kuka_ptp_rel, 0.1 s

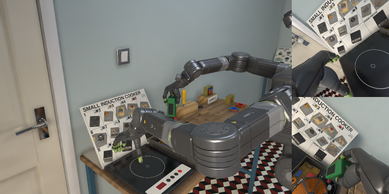R joints 101 3 -94 79 63 -75 76, 547 103 225, 0 4 -100, 100 10 0, 35, tips 6 20 123, 25 68 125, 8 73 125, -10 44 56, -22 42 51. L joints 54 88 -60 104 72 -47 24, 453 471 134, 1 0 -100, -100 -1 -1, 96, tips 15 12 123, 21 -106 124, 4 -106 125, -13 -107 122, -28 -104 102. Torso joints 284. Base. Camera -135 940 627, 69 -65 -32, -69 -72 -2

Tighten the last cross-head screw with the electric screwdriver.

R: PTP_REL {A1 0.04, A2 0.31, A3 0.25, A4 0.12, A5 0.35, A6 0.50, A7 -1.39}
R: GRIP(20.0)
